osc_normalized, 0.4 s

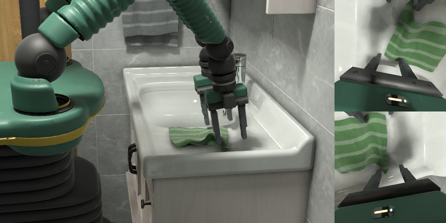R 555 -19 827, 17 -1 -99, 99 -4 17, 62. L 561 136 826, 16 -1 -99, -99 5 -16, 61. Base. Camera 135 -1317 1376, 17 93 -33, 98 -18 1

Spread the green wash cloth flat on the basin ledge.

[-0.287, 0.034, 0.165, 0.018, 0.209, 0.012, -0.16, -0.292, -0.007, 0.162, 0.008, 0.206, 0.002, -0.17, 0.000, 0.000, 0.000]
